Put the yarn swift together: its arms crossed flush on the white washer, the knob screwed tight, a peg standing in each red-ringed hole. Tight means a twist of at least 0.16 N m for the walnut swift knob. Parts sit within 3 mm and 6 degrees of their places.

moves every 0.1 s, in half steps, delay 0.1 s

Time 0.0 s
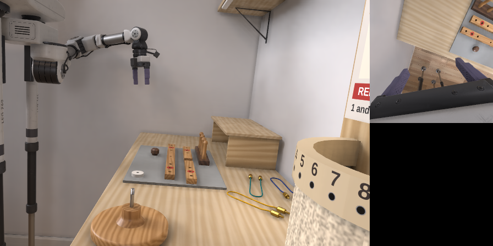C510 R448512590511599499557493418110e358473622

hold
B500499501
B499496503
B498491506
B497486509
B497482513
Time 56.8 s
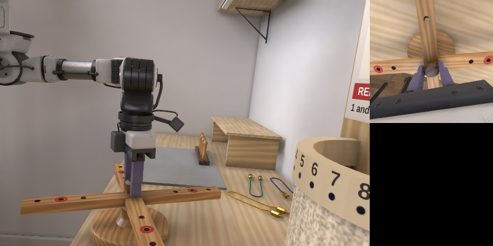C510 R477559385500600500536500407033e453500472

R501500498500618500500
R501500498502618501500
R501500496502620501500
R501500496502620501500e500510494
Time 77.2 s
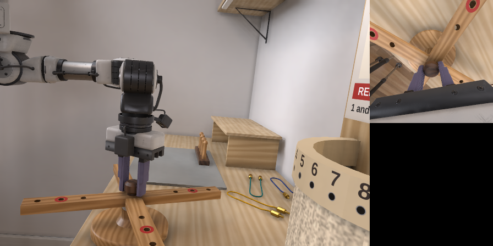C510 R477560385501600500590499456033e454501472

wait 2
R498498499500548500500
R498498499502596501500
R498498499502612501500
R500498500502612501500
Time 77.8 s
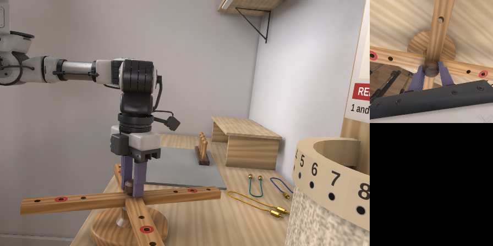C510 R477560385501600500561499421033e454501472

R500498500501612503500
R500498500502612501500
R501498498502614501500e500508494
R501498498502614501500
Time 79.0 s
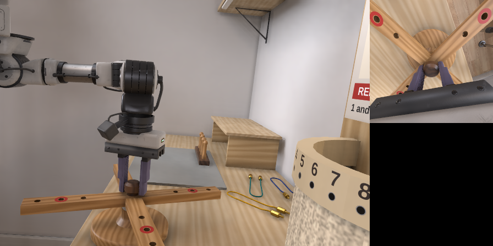C510 R477560385501600500406501533033e454503473

R496498494501614503500
R495498496500614500500
R495498496501614503500
R495498496501610503500
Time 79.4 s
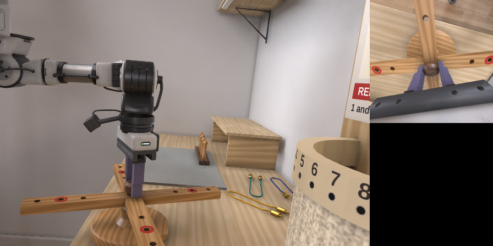C510 R477560385501600500464501593033e454503473

R495498496502592501500
R494498498502574501500
R494498498502556501500
R494498498502544501500
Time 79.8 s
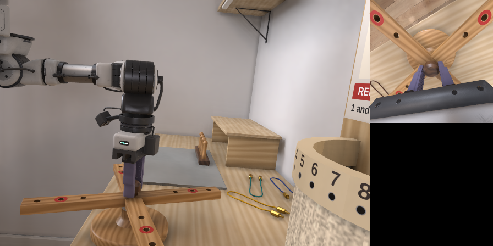C510 R477560385501600500526500597033e454503473

R496498499502532501500
R498498499500524500500
R499498497500514500500
hold
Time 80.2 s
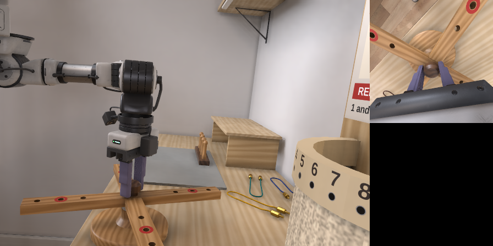C510 R477560385501600500545500589033e454503472

hold
R500500500500500500500
hold
hold
hold
R500500500500500500514
R500500500500500500513
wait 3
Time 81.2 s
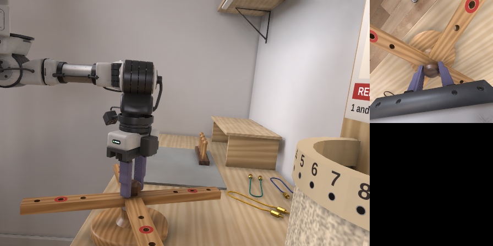C510 R477560385500600500545500589038e454503472

hold
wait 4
R500500500500502500500
hold
hold
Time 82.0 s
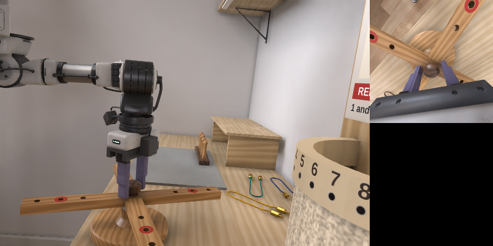C510 R477560385500600500546500589046e454503472

R502478501
R504452508500498500500
R510438531500488500500
R518440556501476503500
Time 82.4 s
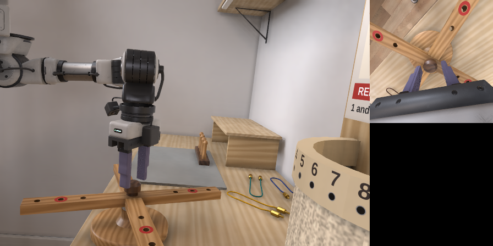C510 R477554386500600500545500589046e453501473

R521456563500460504500
R518474562502448507500
R517484559502444507500
R518490560502444507500
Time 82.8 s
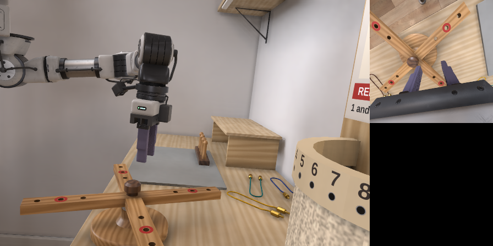C510 R481545400497600500514500599046e452496483

R518496560500444506500
R519498558498442506492
R517500557498442506500
R517500557498444506500
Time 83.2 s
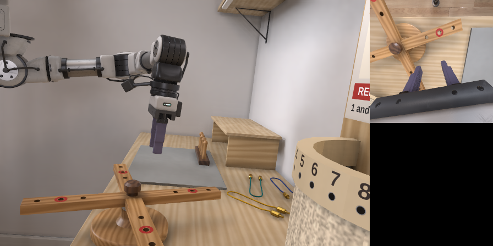C510 R486544413493600497470501595045e450495494

R519502558498444506500
R519502558498444506500
R520504556496444505500
R520502556497444503500
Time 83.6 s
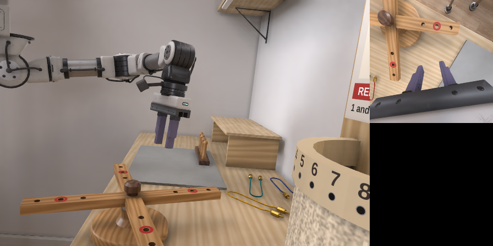C510 R490544426491599491433500574038e446495505

R519502558495444502500
R519502558495442502500
R522502557495442502500
R522502557495444502500
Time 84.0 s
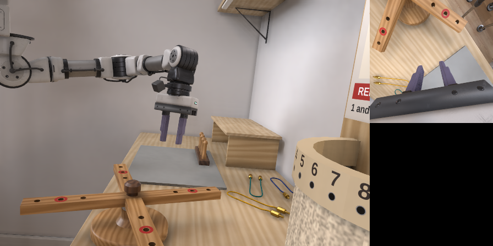C510 R494545438494599484408500538038e441496516

R522502557493444502500
R522502557494444500500
R524502558494444500500
R524502558494444498500
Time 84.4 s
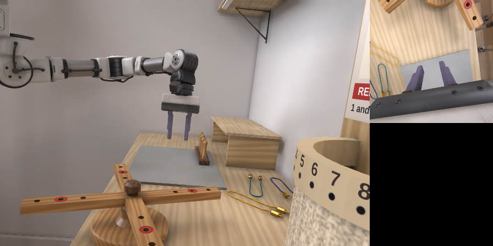C510 R499545451501598478400500496038e434497526

R523502560494444498500
R523502560494444498500
R523502560494442498500
R523500560495442496500
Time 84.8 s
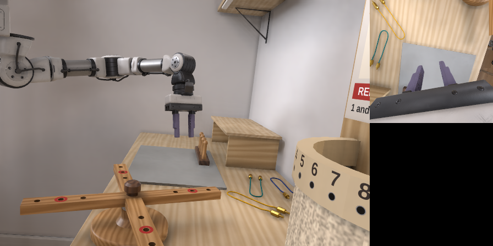C510 R504546464512596476411500454038e427496534

R525500560496444494500
R524502562496444494500
R524504562496444494500e475500521
R524504562496444494500
